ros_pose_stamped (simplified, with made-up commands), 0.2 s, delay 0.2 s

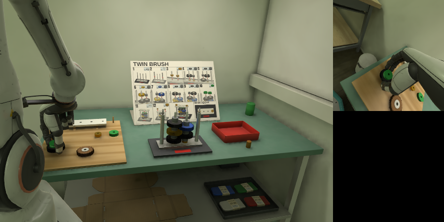R 290 370 39, 0 1 -100, 13 99 1, 51, tips 22 31 176, 33 103 178, 9 103 177, -14 57 87, -30 57 78. Base. Camera 8 -399 459, 69 63 -36, 69 -72 5
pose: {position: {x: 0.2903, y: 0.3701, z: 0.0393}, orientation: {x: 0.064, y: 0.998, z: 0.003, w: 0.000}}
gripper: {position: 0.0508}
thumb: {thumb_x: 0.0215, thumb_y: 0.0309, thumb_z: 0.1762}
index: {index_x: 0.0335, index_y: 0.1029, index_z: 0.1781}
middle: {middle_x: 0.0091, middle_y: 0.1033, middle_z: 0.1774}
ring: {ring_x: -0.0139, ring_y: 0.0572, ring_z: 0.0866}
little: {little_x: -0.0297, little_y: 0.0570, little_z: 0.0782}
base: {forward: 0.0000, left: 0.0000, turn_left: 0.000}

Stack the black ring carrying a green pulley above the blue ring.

pose: {position: {x: 0.3485, y: 0.3294, z: 0.0959}, orientation: {x: 0.099, y: 0.995, z: 0.002, w: 0.003}}
gripper: {position: 0.0363}
thumb: {thumb_x: 0.0225, thumb_y: 0.0437, thumb_z: 0.1741}
index: {index_x: 0.0325, index_y: 0.0956, index_z: 0.1770}
middle: {middle_x: 0.0090, middle_y: 0.0966, middle_z: 0.1757}
ring: {ring_x: -0.0138, ring_y: 0.0587, ring_z: 0.0810}
little: {little_x: -0.0298, little_y: 0.0582, little_z: 0.0747}
base: {forward: 0.0001, left: 0.0001, turn_left: 0.000}
